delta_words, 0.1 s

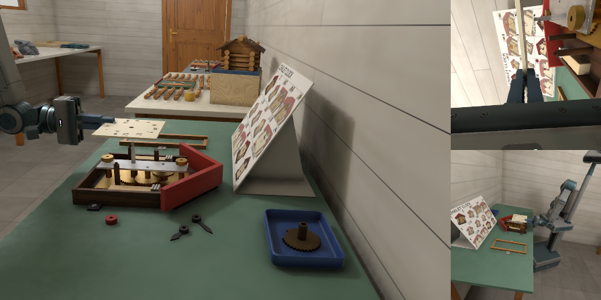R -273 237 798, 100 2 2, -2 100 0, 4. Base. Camera 1186, 2 35 94, 100 -5 0

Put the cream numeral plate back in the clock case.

R right 11 down 7 near 31 cw 1 tipright 1 close 4 B500500500
